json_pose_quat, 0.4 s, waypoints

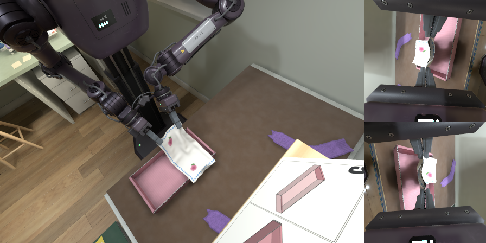R 376 -129 163, 66 18 -73, 74 1 67, 2. L 380 -32 164, 66 -17 -73, -74 -1 -67, 2. Base. Camera 696 -196 736, -46 28 -84, 68 72 -14
{"right": {"position": [0.376, -0.129, 0.163], "rotation": [0.195, 0.633, 0.682, 0.309], "gripper": 0.002}, "left": {"position": [0.380, -0.032, 0.164], "rotation": [0.195, -0.638, 0.677, -0.310], "gripper": 0.002}, "base": [0.000, 0.000, 0.000]}

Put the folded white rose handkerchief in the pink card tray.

{"right": {"position": [0.314, -0.127, 0.122], "rotation": [0.201, 0.630, 0.680, 0.317], "gripper": 0.000}, "left": {"position": [0.316, -0.029, 0.122], "rotation": [0.201, -0.636, 0.676, -0.314]}}
